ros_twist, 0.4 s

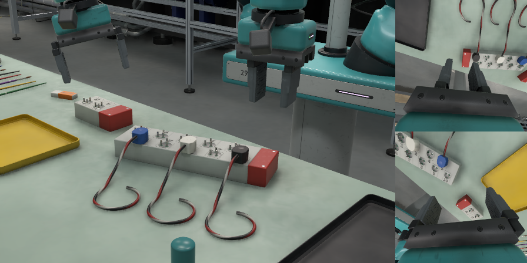R 668 -175 151, -4 25 -97, 73 -65 -20, 94. L 659 169 170, 0 0 -100, 10 -100 0, 36. Camera 1297 489 403, -76 -53 -38, -58 82 1

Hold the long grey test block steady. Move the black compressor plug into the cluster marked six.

right_twist: {linear: {x: -0.016, y: 0.113, z: -0.022}, angular: {x: 0.21, y: -0.06, z: 0.69}}
right_gripper: {position: 0.094}
left_twist: {linear: {x: -0.028, y: -0.053, z: -0.055}, angular: {x: -0.02, y: 0.00, z: 0.09}}
left_gripper: {position: 0.036}
